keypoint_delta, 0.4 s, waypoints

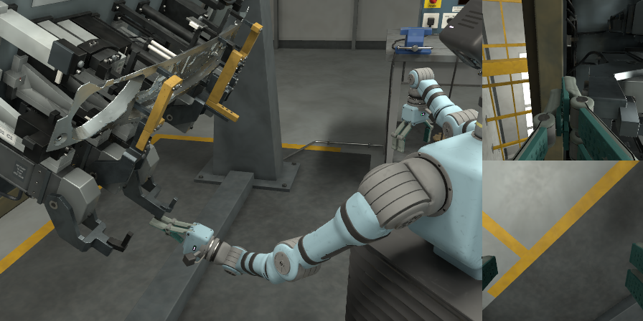R 542 621 1360, 0 100 0, -88 0 -47, 120. L -252 647 996, -88 -38 28, 36 -93 -11, 0. Camera 1373, -2 43 90, 100 5 0

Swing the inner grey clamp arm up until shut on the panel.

R500500500504500502496500498 L504493498500501500500501500
